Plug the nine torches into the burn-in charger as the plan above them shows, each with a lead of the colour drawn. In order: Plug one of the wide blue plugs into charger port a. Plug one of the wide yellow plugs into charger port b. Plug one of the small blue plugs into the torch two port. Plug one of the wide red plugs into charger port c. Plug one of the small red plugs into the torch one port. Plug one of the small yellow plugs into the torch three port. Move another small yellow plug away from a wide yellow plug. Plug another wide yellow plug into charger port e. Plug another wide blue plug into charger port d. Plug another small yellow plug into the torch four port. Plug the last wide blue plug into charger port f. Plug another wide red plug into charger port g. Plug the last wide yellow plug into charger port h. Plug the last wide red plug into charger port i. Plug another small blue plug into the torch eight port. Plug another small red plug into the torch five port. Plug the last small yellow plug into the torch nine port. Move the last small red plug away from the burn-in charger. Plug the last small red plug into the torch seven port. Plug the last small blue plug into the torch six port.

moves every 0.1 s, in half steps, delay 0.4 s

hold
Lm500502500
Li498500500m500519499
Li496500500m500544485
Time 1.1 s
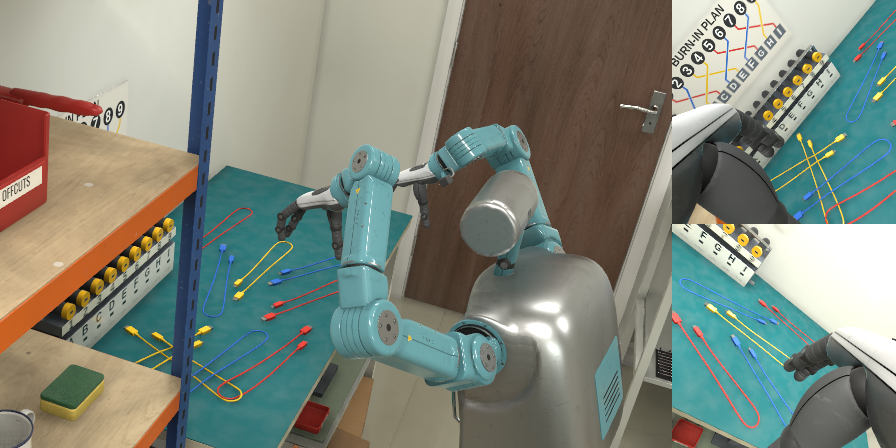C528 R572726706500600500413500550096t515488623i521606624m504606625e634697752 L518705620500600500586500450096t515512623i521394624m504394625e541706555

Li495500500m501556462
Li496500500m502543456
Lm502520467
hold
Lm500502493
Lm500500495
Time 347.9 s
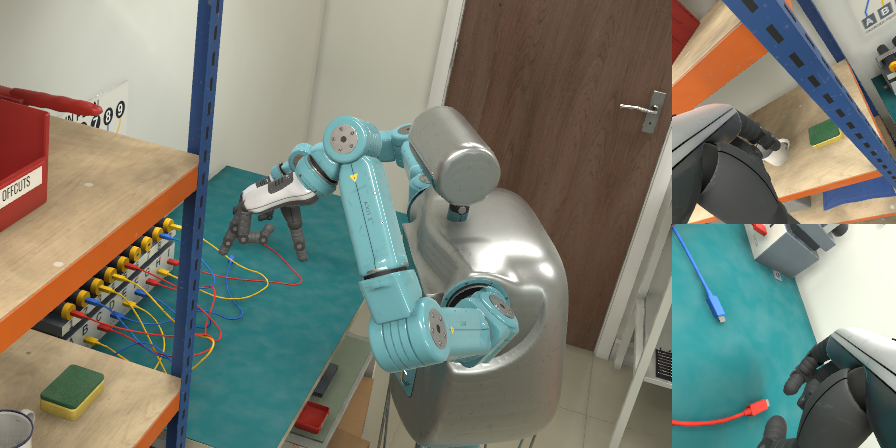C528 R487778774494598521404500472014t517527606i517567607m506544575e578706761 L496668543500600500600500507072t515512623i516395624m506456574e550675509

R497506501513440516500
R495506502510446517500
R495506502507456516500
R497506503504466512500
R493506501503476508500
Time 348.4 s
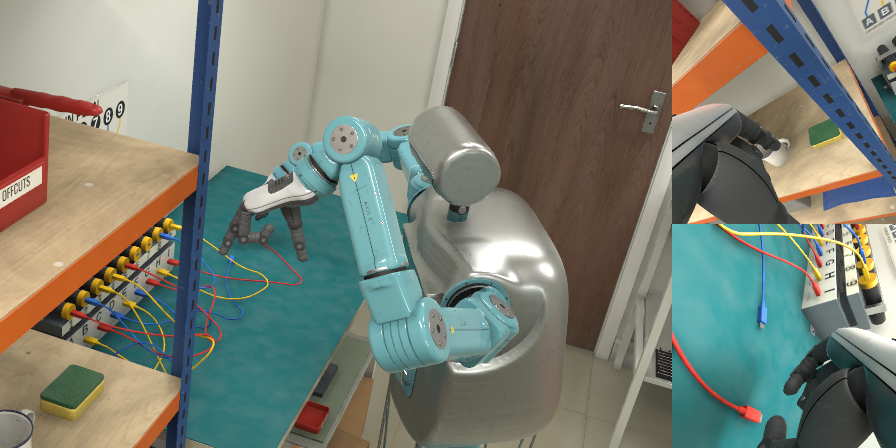C528 R486779774469591527435500424014t517527606i517567607m506544575e576707761 L496668543500600500600500507072t515512623i516395624m506456574e550675509

R488508502502486505500
R484510502501492503500
R482514502
R487512499
R496506500
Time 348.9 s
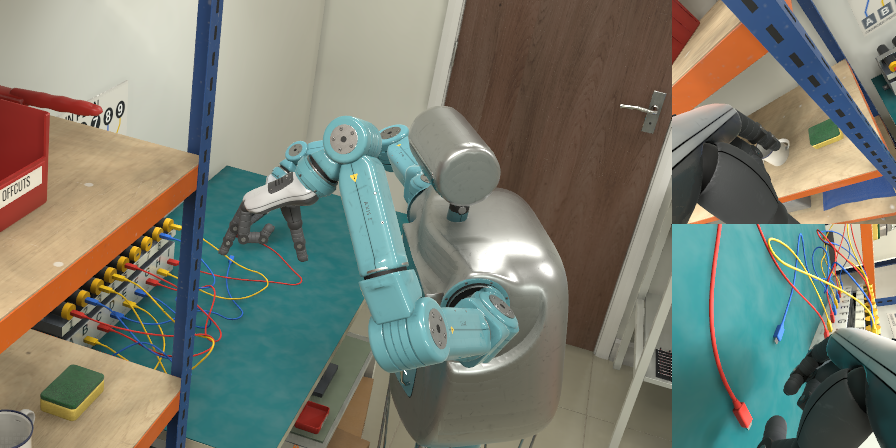C528 R484780774448584516471500404014t517527606i517567607m506544575e568709759 L496668543500600500600500507072t515512623i516395624m506456574e550675509

hold
hold
hold
R499510502500502500500i500499500
R499522502500504500500
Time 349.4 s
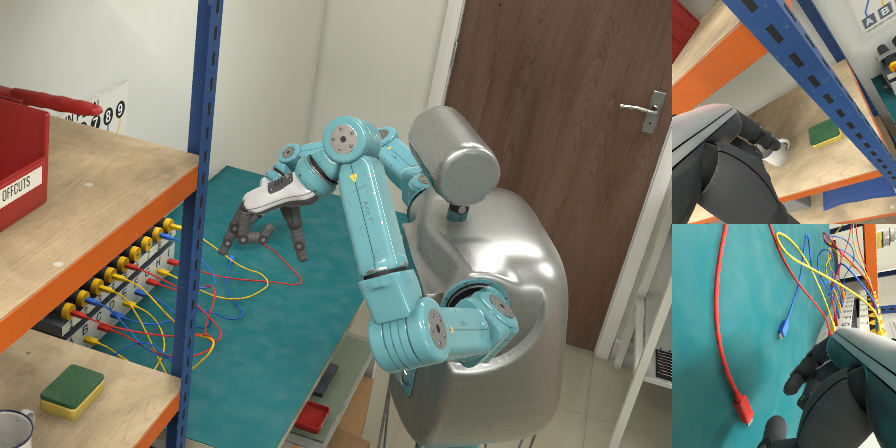C528 R480782774446583513476500403014t517527606i517567607m506544575e562710758 L496668543500600500600500507072t515512623i516395624m506456574e550675509

R499534504500506500500
R499538504500506500500
R500534500
R500524500502502501500
R500512500
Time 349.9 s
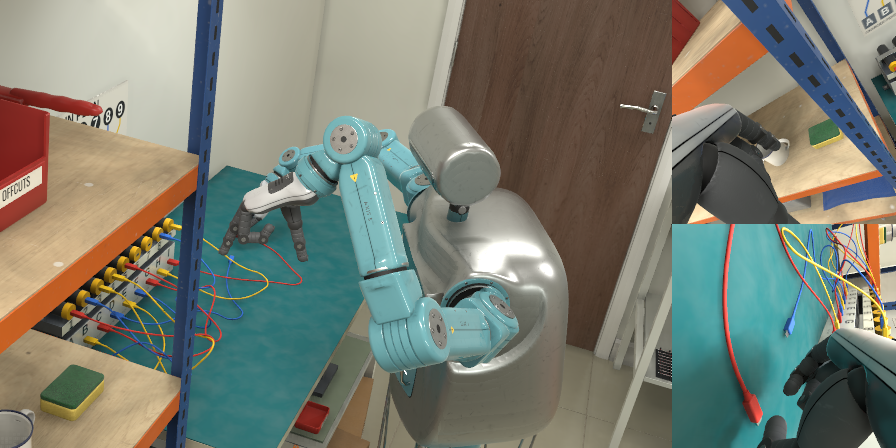C528 R480785775446583515474500403013t517527606i517566607m506544575e562712758 L496668543500600500600500507072t515512623i516395624m506456574e550675509

R500504500
hold
Rt500503500i500498500
Rt500505500i500496500
Ri500496500
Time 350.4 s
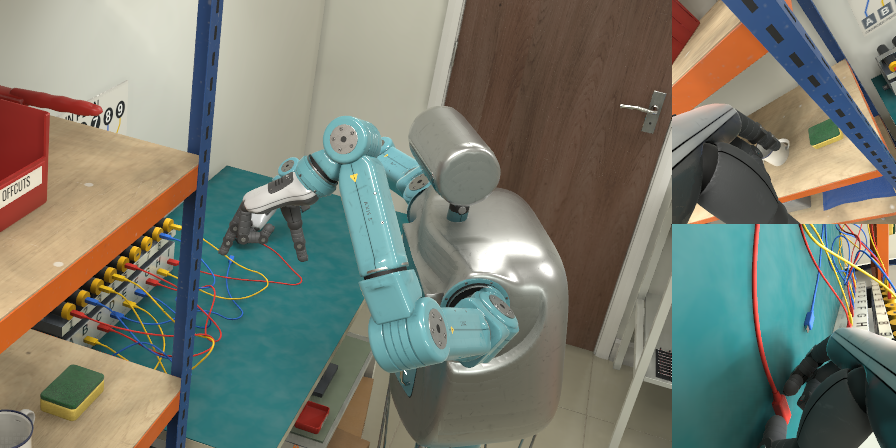C528 R480792775446583516471500404013t517527606i517566607m506544575e561717757 L496668543500600500600500507072t515512623i516395624m506456574e550675509

Ri501495500
Rt500502500i500496500
Ri500496500
Rt500502500i500496501
Rt501503500i501496501
Rt501503500i501495500
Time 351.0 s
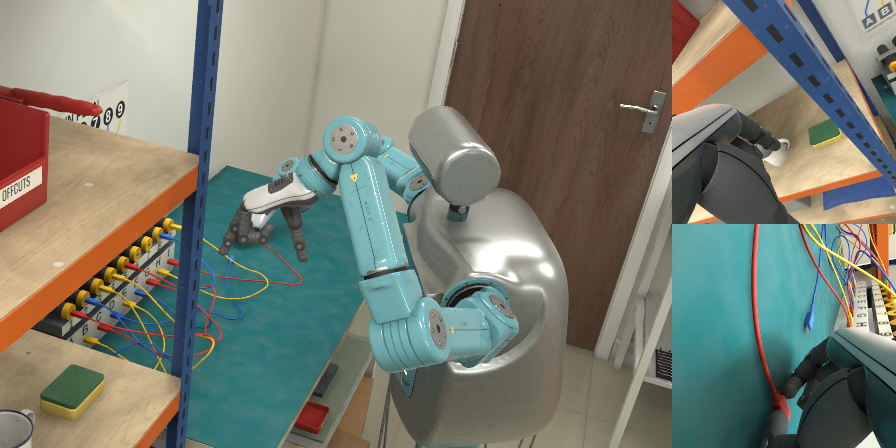C528 R480792775446583516471500404006t517532606i518562607m506544575e561717757 L496668543500600500600500507072t515512623i516395624m506456574e550675509

Rt501502498i501497498m500500499
Rt501510494i502490494m500500497
Rt502517489i503485489
Rt501514492i502487492m500500497
Rt501515492i502486491m500500497
